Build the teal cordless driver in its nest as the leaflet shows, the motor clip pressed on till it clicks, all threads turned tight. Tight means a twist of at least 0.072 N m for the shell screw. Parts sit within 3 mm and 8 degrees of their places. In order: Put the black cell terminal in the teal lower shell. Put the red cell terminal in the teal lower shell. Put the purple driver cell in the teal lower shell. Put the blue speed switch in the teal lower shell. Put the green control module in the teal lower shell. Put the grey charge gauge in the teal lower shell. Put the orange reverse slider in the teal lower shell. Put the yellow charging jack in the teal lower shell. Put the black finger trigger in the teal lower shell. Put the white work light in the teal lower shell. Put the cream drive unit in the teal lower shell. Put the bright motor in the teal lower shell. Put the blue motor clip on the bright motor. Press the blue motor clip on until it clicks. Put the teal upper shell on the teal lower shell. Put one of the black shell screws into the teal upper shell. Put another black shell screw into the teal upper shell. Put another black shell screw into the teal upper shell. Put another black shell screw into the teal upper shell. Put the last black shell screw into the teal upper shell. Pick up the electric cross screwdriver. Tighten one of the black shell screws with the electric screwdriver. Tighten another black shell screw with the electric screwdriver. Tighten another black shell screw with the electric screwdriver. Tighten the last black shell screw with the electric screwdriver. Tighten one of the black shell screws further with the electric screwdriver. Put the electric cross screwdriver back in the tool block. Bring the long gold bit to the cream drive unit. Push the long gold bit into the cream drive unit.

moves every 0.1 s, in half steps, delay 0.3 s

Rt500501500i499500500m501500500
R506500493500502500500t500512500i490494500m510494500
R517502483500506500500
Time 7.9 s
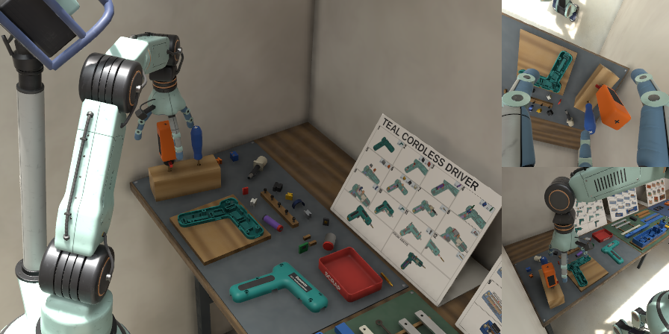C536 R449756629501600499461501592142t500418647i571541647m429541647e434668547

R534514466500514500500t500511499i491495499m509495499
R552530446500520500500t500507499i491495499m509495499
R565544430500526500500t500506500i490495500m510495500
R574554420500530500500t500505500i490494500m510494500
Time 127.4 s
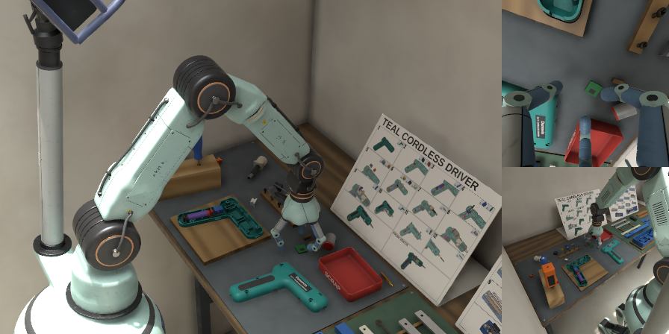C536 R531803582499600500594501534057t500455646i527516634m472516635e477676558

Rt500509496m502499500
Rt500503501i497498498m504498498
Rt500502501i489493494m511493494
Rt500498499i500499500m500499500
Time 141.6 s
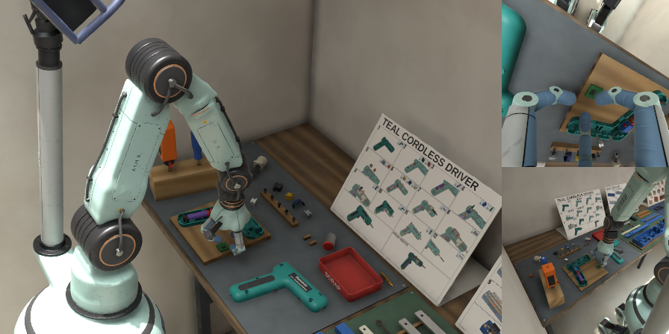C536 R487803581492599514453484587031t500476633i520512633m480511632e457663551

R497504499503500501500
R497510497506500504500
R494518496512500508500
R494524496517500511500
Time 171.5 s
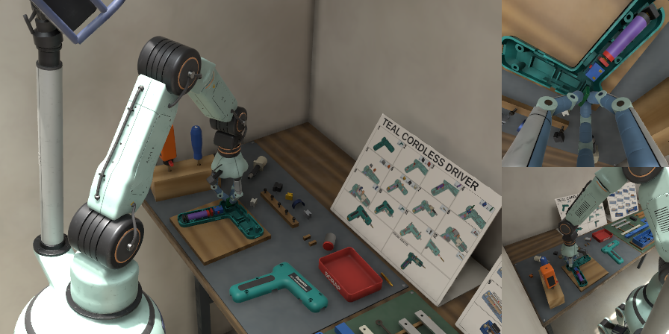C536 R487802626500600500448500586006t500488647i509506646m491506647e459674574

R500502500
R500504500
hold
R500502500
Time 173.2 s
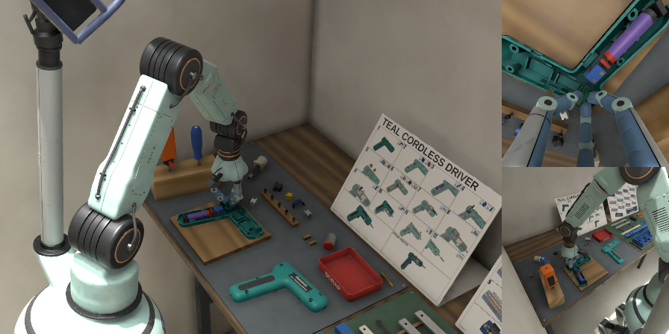C536 R487804626500600500448500586008t500487647i509506646m490506647e460675576

Rt500504502
Rt500504501i498499501
Rm501499500
Ri499499500
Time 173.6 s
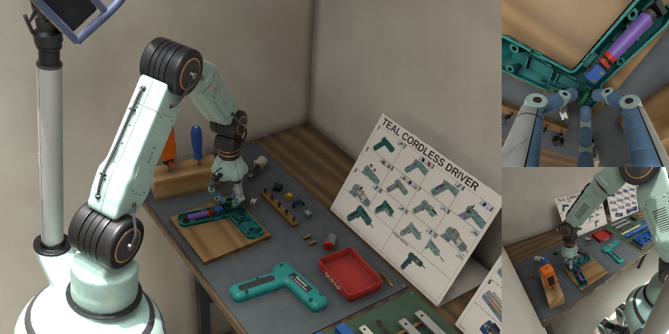C536 R487804626500600500448500586024t500479646i517510646m483510646e460675576

hold
hold
R500492500
R500484500
R504478500500508500500
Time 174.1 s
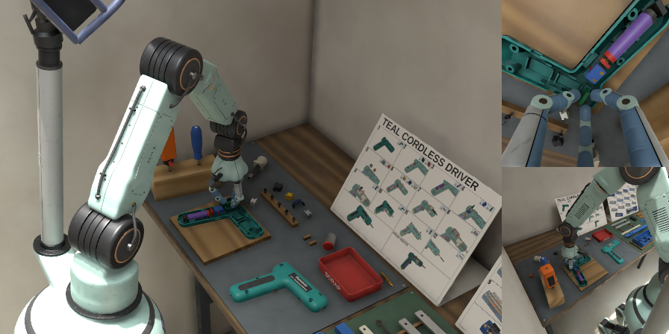C536 R487804626500600500448500586019t500482647i515509647m485509646e460675576

R512476498500518500500
R528480494501536502500
R540484493501556502500
R551492493500570500500
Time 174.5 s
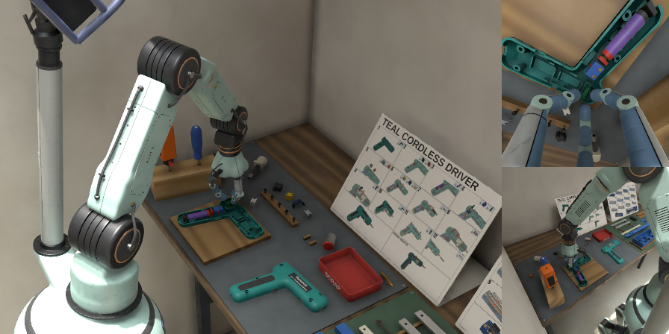C536 R488800626500600500452500588019t500482647i515509647m485509646e459673574

R555498492500576500500
R557500491500578500500
R556502489500578500500
R557502491500580500500
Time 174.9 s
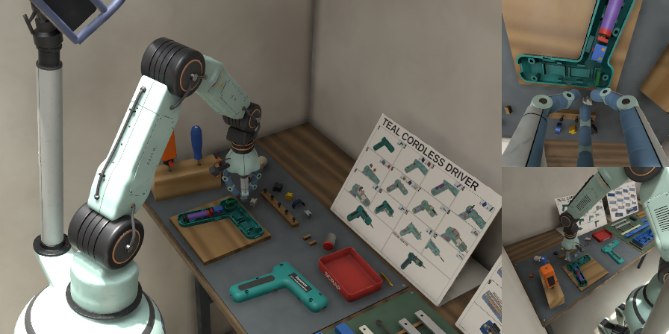C536 R497798624500600500494500600019t500482647i515509647m485509646e461673572

R557500493500580500500
R555502492500578500500
R557502491500580500500
R557502491500580500500
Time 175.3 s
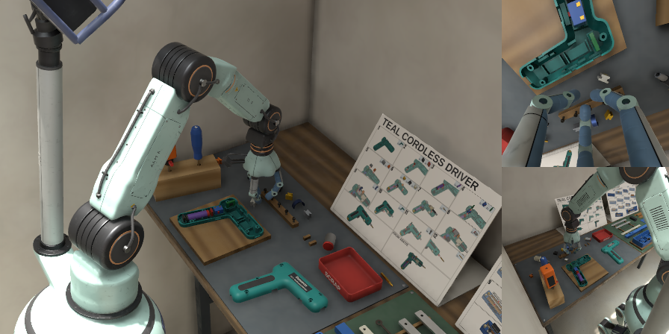C536 R509798622500600500552500585019t500482647i515509647m485509646e466676572

R557500491500578500500
R556500489500580500500
R554502490500580500500
R555502492500578500500
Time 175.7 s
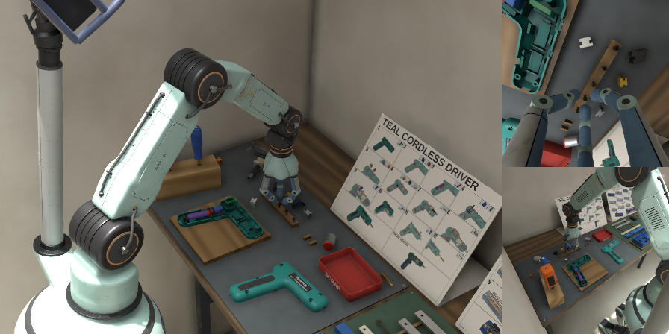C536 R522798620500600500591500541019t500482647i515509647m485509646e472680573

R555502492500576500500
R547504493500566500500
R538506494500554500500
R526508496500536500500
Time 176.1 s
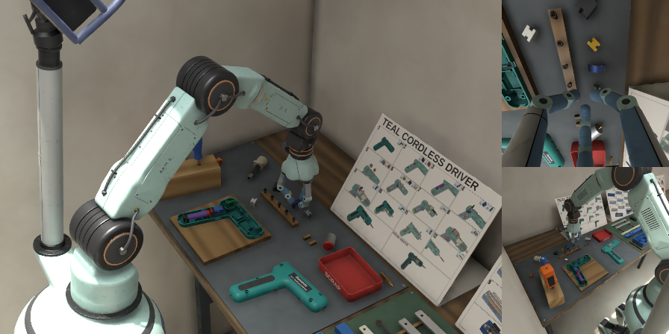C536 R534798618500600500598500482019t500482647i515509647m485509646e478684573

R516510498500522500500
R506508498499510498500
R502502499
hold
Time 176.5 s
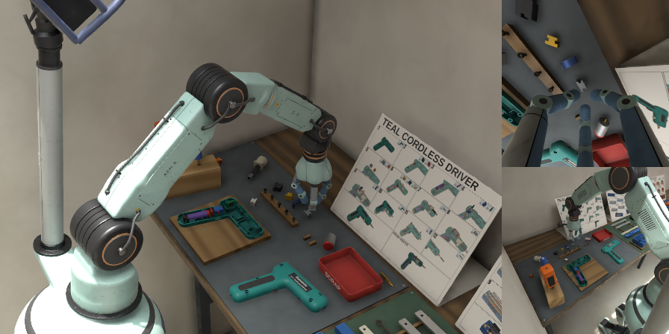C536 R541800617499600500586500449019t500482647i515509647m485509646e483689573

R500500500500500500500
Rt500493500i506504500m494504500
hold
Ri506503500
hold
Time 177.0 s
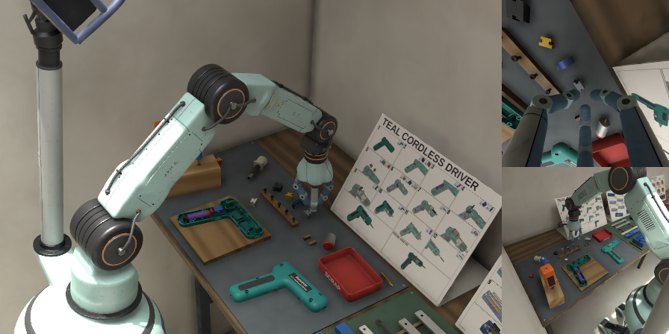C536 R542800617500600500584500446019t500482647i515509647m485509646e483689573

hold
hold
hold
hold
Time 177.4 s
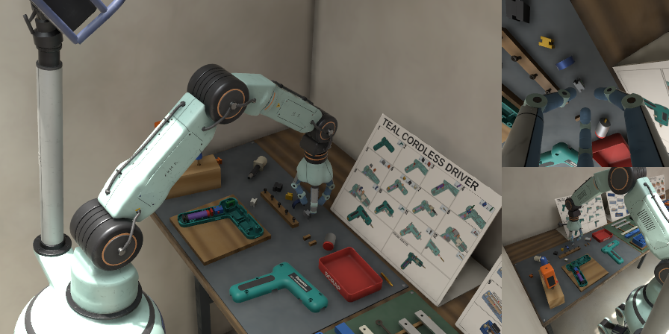C536 R542800617500600500584500446033t500476647i521512647m479512646e483689573

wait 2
R499504503
R500510506
R501518513
R500526517
R501530515
R501528508
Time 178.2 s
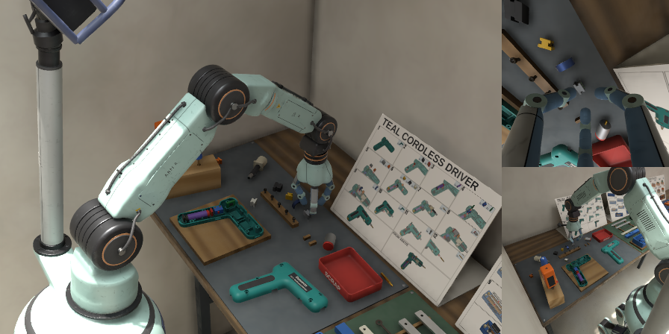C536 R542802617500600500584500446033t500476647i521512647m479512646e483690574

R500522504
R499514503
hold
hold
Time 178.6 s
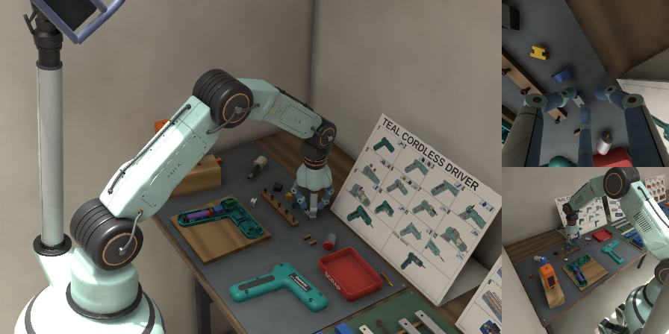C536 R542808620500600500584500447033t500476647i521512647m479512646e485694576

hold
Rt500507500m506496500
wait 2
Rm503498500
Rt500504499m505497499
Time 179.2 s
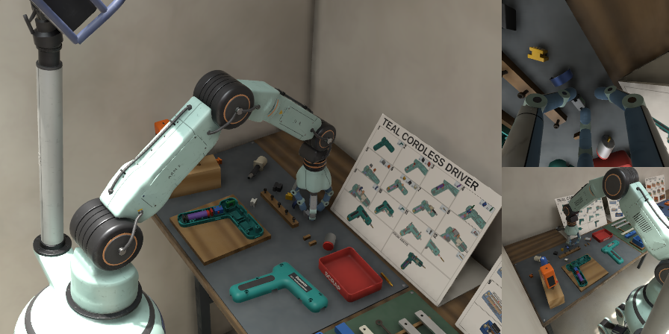C536 R542809620500600500585500447032t500477647i521512647m480512647e486695577

Rt500505498m506496498
Rt500506498m507494498
Rt500506497m507493497
Rt500507497m507491496
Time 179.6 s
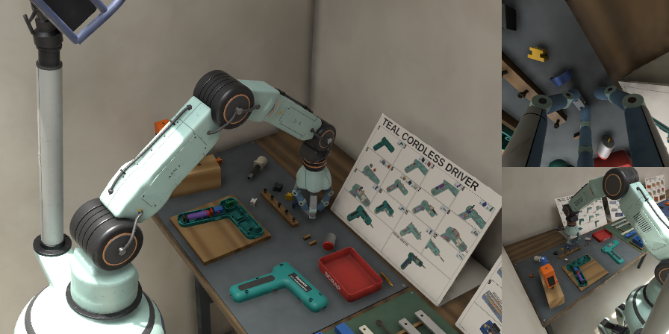C536 R542809620500600500585500447026t500481647i521512647m484510647e486695577

Rm507490495
hold
hold
R497484499
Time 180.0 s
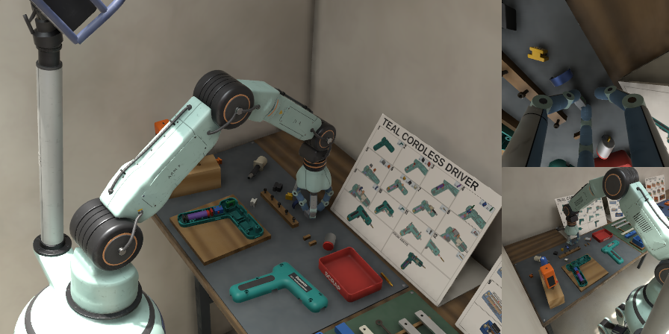C536 R542809620500600500585500447024t500483647i521512647m485510648e486695577

R492468501
R465452505
R435448510500498500500
R405464515
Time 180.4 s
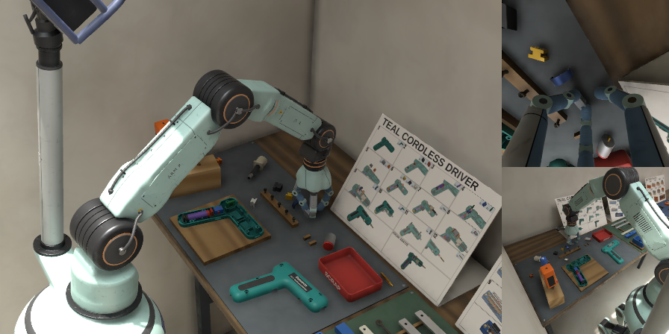C536 R542808620500600500584500447024t500483647i521512647m486510647e485694576

R383488519501498502500
R375498520499496503500
R379502519499496503500
R395506517
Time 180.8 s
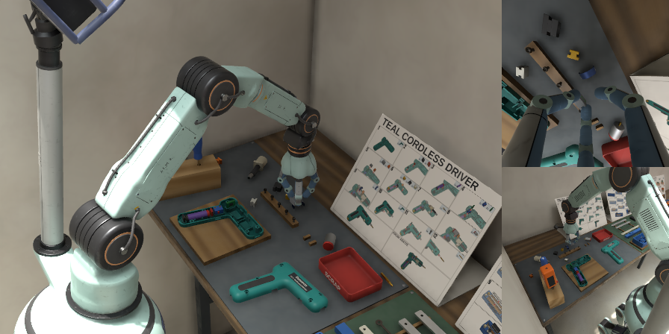C536 R529799622501600500585499447024t500483647i521512647m486510647e476684574

R417510512501498502500
R448516509
R474518506
R490512502
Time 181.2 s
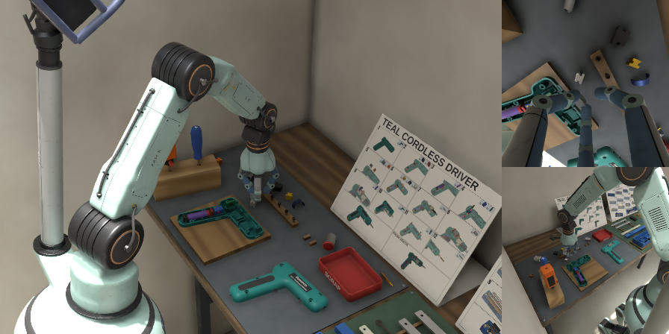C536 R503799627500600500586500449024t500483647i521512647m486510647e465677575

hold
R500500500
hold
hold
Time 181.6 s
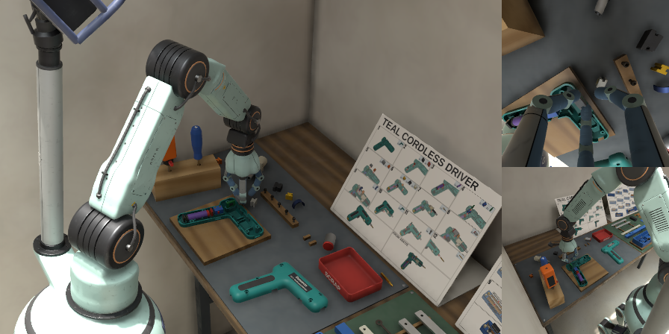C536 R495802628500600500587500450024t500483647i521512647m486510647e463676576

R500502500499498498500
R500504500
R500506500
R500504500499500498500
R500504500
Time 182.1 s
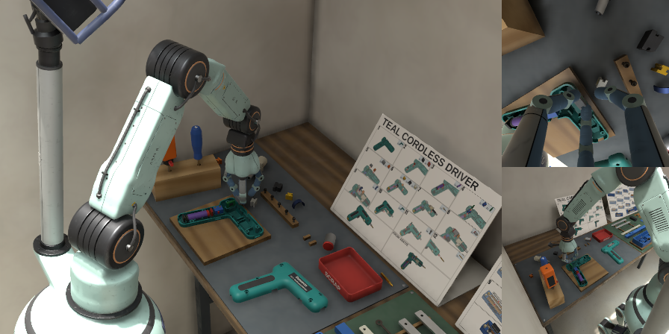C536 R495802628500600500587500451024t500483647i521512647m486510647e463676576

hold
R500502500
R500502500
R500504500
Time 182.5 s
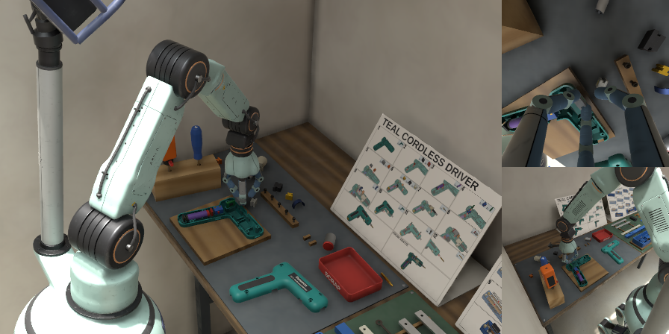C536 R495803628501600499587499451024t500483647i521512647m486510647e463677577

R500504500
hold
R500504500
hold
R500500500t500501500m499498499
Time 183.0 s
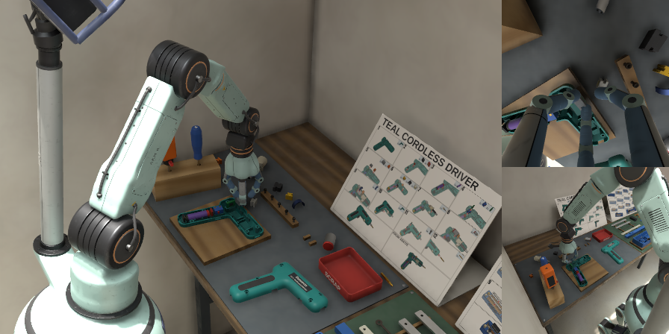C536 R495804628501600499587499451024t500483647i521512647m486510647e463677577

Rm498497499
R500498500
Rt500503498m500495498
Rt500504497m503494497
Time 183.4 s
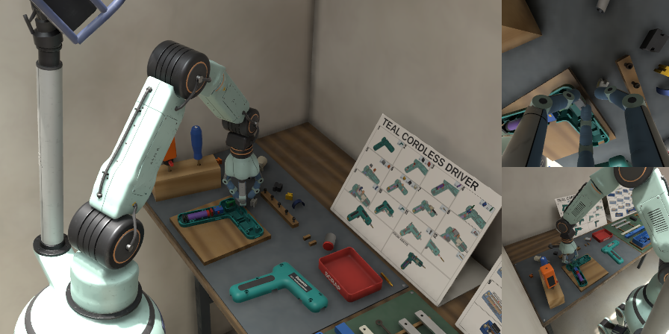C536 R495804628501600499587499451024t500482647i521512647m485510647e463677577

Rt500505497m505494497
hold
R500498500
R500496500500496500500
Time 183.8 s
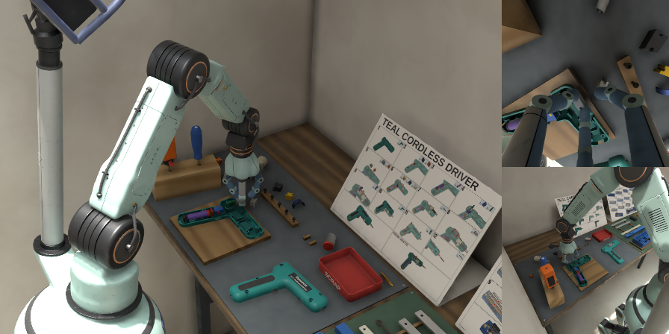C536 R495804628501600499587499451026t500482647i521512647m482509647e463677577

R498496501494484500500
R498496501490476502500
R498498501492482501500
hold
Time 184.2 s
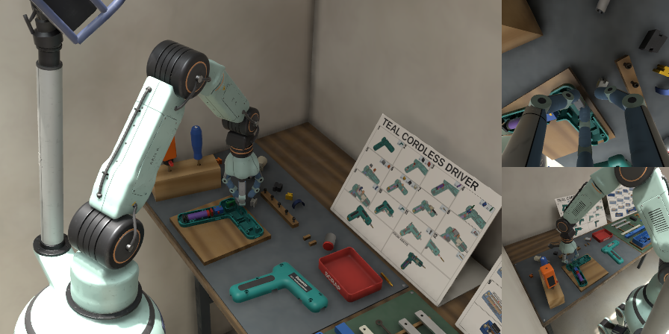C536 R495803628501600499588499452025t500482646i521512647m483509646e463677577

R500500500
R500502500
R500504500
hold
